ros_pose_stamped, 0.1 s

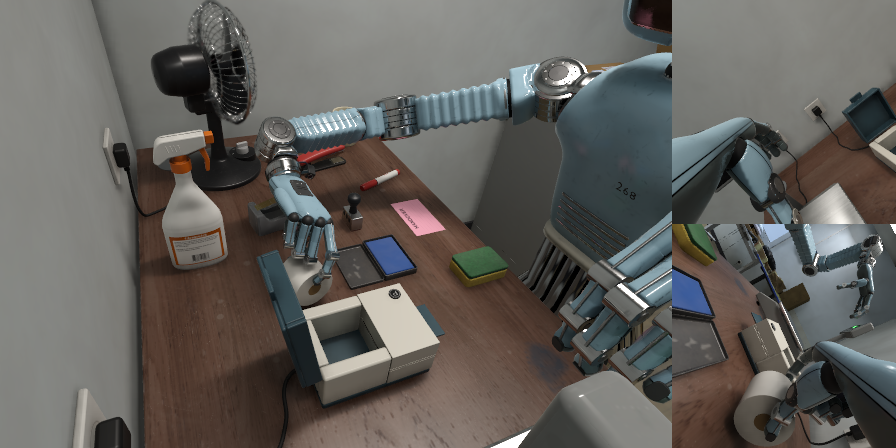R 656 -106 72, 36 28 -89, -29 94 18, 31, tips 17 52 128, 16 128 128, 7 70 68, -10 64 58, -22 63 51. L 531 293 354, 0 0 -100, -100 0 0, 108, tips 16 -23 126, 25 -155 127, 6 -155 127, -11 -156 122, -28 -156 103. Camera 815 378 572, -32 -72 -62, -93 37 5
right_pose: {position: {x: 0.6556, y: -0.1060, z: 0.0720}, orientation: {x: -0.125, y: 0.965, z: 0.117, w: 0.200}}
right_gripper: {position: 0.0308}
right_thumb: {thumb_x: 0.0170, thumb_y: 0.0518, thumb_z: 0.1284}
right_index: {index_x: 0.0164, index_y: 0.1285, index_z: 0.1277}
right_middle: {middle_x: 0.0069, middle_y: 0.0698, middle_z: 0.0682}
right_ring: {ring_x: -0.0101, ring_y: 0.0644, ring_z: 0.0582}
right_little: {little_x: -0.0219, little_y: 0.0628, little_z: 0.0515}
left_pose: {position: {x: 0.5308, y: 0.2925, z: 0.3535}, orientation: {x: 0.707, y: -0.707, z: 0.000, w: 0.001}}
left_gripper: {position: 0.1080}
left_thumb: {thumb_x: 0.0161, thumb_y: -0.0227, thumb_z: 0.1263}
left_index: {index_x: 0.0249, index_y: -0.1552, index_z: 0.1273}
left_middle: {middle_x: 0.0065, middle_y: -0.1551, middle_z: 0.1273}
left_ring: {ring_x: -0.0113, ring_y: -0.1559, ring_z: 0.1224}
left_little: {little_x: -0.0278, little_y: -0.1558, little_z: 0.1031}

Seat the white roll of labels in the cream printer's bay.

right_pose: {position: {x: 0.6549, y: -0.1057, z: 0.0827}, orientation: {x: -0.125, y: 0.965, z: 0.117, w: 0.200}}
right_gripper: {position: 0.0161}
right_thumb: {thumb_x: 0.0168, thumb_y: 0.0653, thumb_z: 0.1276}
right_index: {index_x: 0.0182, index_y: 0.1053, index_z: 0.1257}
right_middle: {middle_x: 0.0072, middle_y: 0.0691, middle_z: 0.0667}
right_ring: {ring_x: -0.0097, ring_y: 0.0642, ring_z: 0.0587}
right_little: {little_x: -0.0211, little_y: 0.0623, little_z: 0.0512}
left_pose: {position: {x: 0.5305, y: 0.2926, z: 0.3536}, orientation: {x: 0.707, y: -0.707, z: 0.000, w: 0.000}}
